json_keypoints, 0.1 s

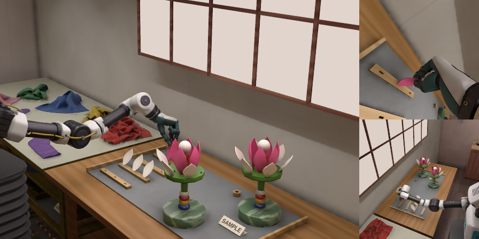R 743 -315 101, -3 -40 -91, 99 -14 3, 0, tips 15 37 125, 24 50 126, 7 50 126, -10 40 62, -21 40 56. Base. Camera -710 -1741 915, 68 65 -33, 69 -72 1
{"arm": {"points": [746.8, -266.9, 210.8, 733.1, -314.0, 100.9, 752.8, -316.9, 101.4], "thumb": [15.1, 36.5, 124.7], "index": [23.8, 50.0, 125.6], "middle": [6.8, 50.1, 125.7], "ring": [-9.8, 40.5, 62.0], "little": [-21.3, 39.7, 55.7]}, "base": [0.0, 0.0, 0.000]}

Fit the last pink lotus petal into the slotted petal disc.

{"arm": {"points": [747.2, -267.1, 214.0, 733.4, -314.3, 104.0, 753.2, -317.1, 104.6], "thumb": [15.9, 41.5, 123.5], "index": [23.0, 47.1, 124.6], "middle": [6.5, 47.4, 124.6], "ring": [-9.9, 40.4, 61.8], "little": [-21.0, 39.9, 55.5]}}
